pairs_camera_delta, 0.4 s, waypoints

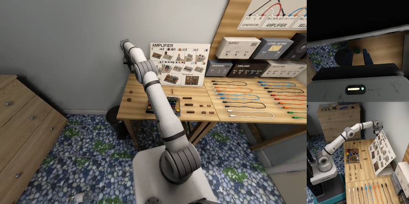R -183 -292 911, 3 46 89, 99 9 -7, 31. Base. Head -14 50. Camera 552, 0 -64 -77

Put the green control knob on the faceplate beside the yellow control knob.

position x=-1 y=+16 z=+20 rotation rx=+0.4 ry=+0.0 rz=+0.0 grip=-8 | base forward=+0 left=+0 turn_left=+0.0
